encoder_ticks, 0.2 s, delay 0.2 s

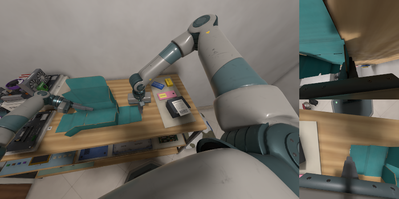R joints 103 27 -126 121 -97 58 -71, 489 -129 29, 1 0 -100, 30 95 0, 0. L joints 63 35 -73 55 130 -84 86, 656 183 24, -26 -80 -53, 96 -26 -9, 3. Torso joints 687. Base. Head -24 50. Camera 124 -31 608, 58 -26 -77, -40 -92 0
3216,2360,610,3421,947,2711,1244,0,2762,2451,1223,2674,3522,1095,3023,3,687,0,0,2048,1777,2620

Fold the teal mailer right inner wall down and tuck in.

3205,2376,623,3418,960,2749,1197,1,2754,2447,1223,2663,3524,1094,3014,0,686,0,0,2048,1778,2620
